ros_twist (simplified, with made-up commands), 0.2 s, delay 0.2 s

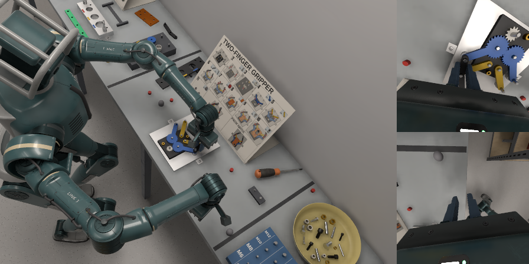R 541 -328 906, 0 0 -100, -72 -70 0, 22. L 556 -43 843, 0 -1 -100, -67 74 0, 15. Base. Camera 360 -699 1995, 14 52 -84, 99 -7 13

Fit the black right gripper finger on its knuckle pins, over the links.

right_twist: {linear: {x: 0.000, y: 0.000, z: 0.000}, angular: {x: 0.00, y: 0.00, z: 0.00}}
right_gripper: {position: 0.022}
left_twist: {linear: {x: 0.000, y: 0.000, z: 0.000}, angular: {x: 0.00, y: 0.00, z: 0.00}}
left_gripper: {position: 0.030}
cmd_vel: {linear: {x: 0.000, y: 0.000}, angular: {z: 0.00}}
